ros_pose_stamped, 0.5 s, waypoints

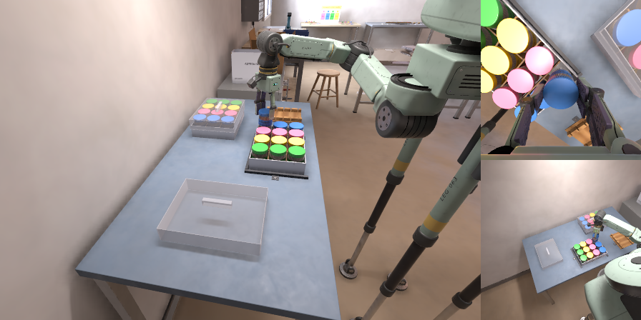R 629 -172 129, 0 0 -100, 73 -69 0, 54. Base. Camera 546 680 506, 18 -80 -58, -98 -21 -1
pose: {position: {x: 0.6294, y: -0.1716, z: 0.1288}, orientation: {x: 0.918, y: 0.397, z: -0.001, w: 0.002}}
gripper: {position: 0.0541}
base: {forward: 0.0000, left: 0.0000, turn_left: 0.000}

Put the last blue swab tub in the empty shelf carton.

pose: {position: {x: 0.6297, y: -0.1716, z: 0.0783}, orientation: {x: 0.918, y: 0.396, z: 0.000, w: 0.002}}
gripper: {position: 0.0521}
